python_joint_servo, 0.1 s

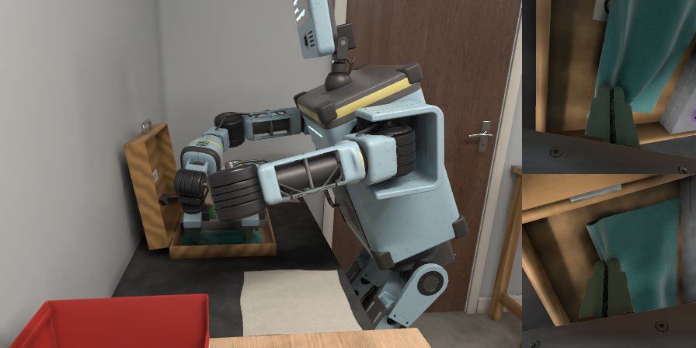R joints 110 3 -107 77 -96 93 -104, 495 -43 841, 0 -37 -93, -1 -93 37, 2. L joints 106 19 -106 119 68 -57 104, 336 -41 841, -1 -36 -93, -2 -93 36, 2. Torso joints 430. Base. Camera 384 982 1332, -8 -96 -28, -100 8 0
right.servo_j([1.915, 0.051, -1.873, 1.342, -1.675, 1.621, -1.819])
right.gripper.move(0.002)
left.servo_j([1.843, 0.328, -1.849, 2.075, 1.194, -0.996, 1.816])
left.gripper.move(0.002)
torso.move(0.430)
base.move(0.000, 0.000, 0.000)

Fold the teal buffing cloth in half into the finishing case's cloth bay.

right.servo_j([1.897, -0.005, -1.893, 1.276, -1.683, 1.638, -1.823])
left.servo_j([1.813, 0.377, -1.861, 2.095, 1.150, -0.950, 1.800])
